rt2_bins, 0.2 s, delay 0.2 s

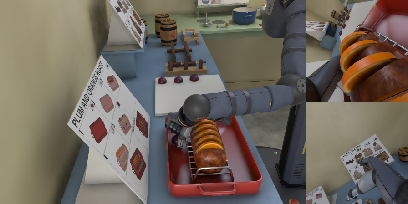R 480 -179 429, 42 84 -35, 90 -43 5, 96, tips 15 -12 123, 21 106 124, 4 106 125, -13 107 122, -28 104 102. L 475 501 7, 32 5 -95, -14 99 0, 24, tips 16 -19 107, 17 -72 108, 6 -44 68, -10 -41 61, -22 -40 55. Base. Camera 412 1250 591, 15 -86 -50, -99 -14 -6

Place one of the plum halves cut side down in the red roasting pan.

0 128 128 128 128 128 128 0 128 128 128 128 128 128 128 128 128 128 128 128 128 128 128 128 128 128 128 128 128 165 128 129 128 128 127 128 128 128 131 128 128 129 128 128 130 128 128 128
